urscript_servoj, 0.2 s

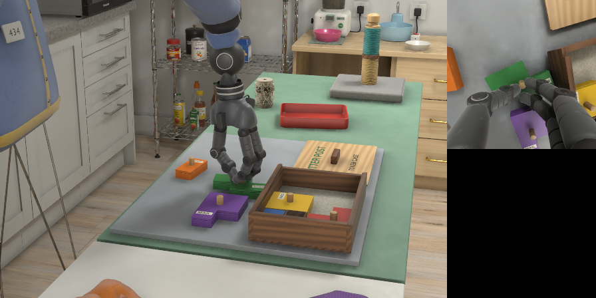R joints 116 22 -127 119 -56 3 -152, 667 -61 58, 10 0 -100, 89 -45 9, 1, tips 0 -13 176, 15 15 179, -15 6 175. Torso joints 613. Camera 889 -1516 643, -16 93 -34, 98 17 0
servoj([2.0163, 0.3783, -2.2152, 2.0751, -0.9751, 0.0466, -2.6446])
rq_move(254)
set_thumb([0.000, -0.013, 0.176])
set_index([0.015, 0.015, 0.179])
set_middle([-0.015, 0.006, 0.175])
set_torso([0.613])

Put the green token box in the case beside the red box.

servoj([2.0303, 0.3819, -2.2070, 2.0793, -0.9827, 0.0616, -2.6425])
rq_move(255)
set_thumb([0.000, -0.006, 0.173])
set_index([0.015, 0.006, 0.176])
set_middle([-0.015, 0.005, 0.175])
